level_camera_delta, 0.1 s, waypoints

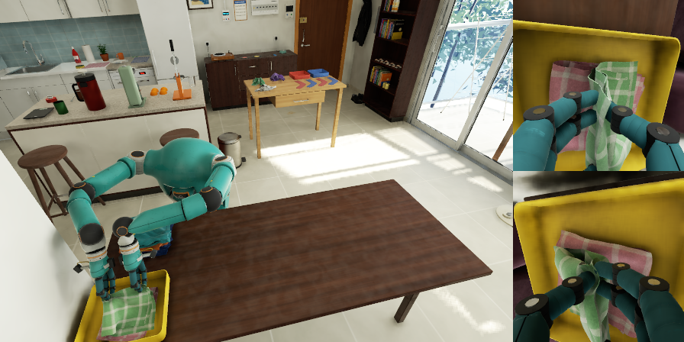R -568 870 509, 6 93 -37, -19 37 91, 0, tips 0 -12 145, 12 4 146, -12 3 147. L -459 866 531, 8 93 -36, 19 -37 -91, 0, tips 0 9 145, 12 -7 146, -12 -7 146. Base. Camera 959, -3 58 82, 100 5 0

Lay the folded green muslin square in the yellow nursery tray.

R499510507500500500501t500513494i500491496m500489495 L499511507500500500500t500489495i500509496m500509496
